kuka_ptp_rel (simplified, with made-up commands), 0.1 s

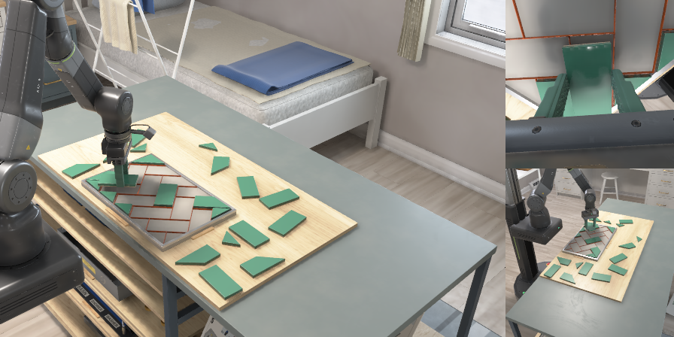R joints -25 35 112 0 32 68, 415 93 63, 0 0 -100, -69 -73 0, 49. Torso joints 457. Base. Camera -312 -1179 970, 59 62 -52, 73 -68 3

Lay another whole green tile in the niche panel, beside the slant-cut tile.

PTP_REL {A1 0.14, A2 0.01, A3 0.12, A4 0.00, A5 -0.14, A6 -0.15}
GRIP(44.7)
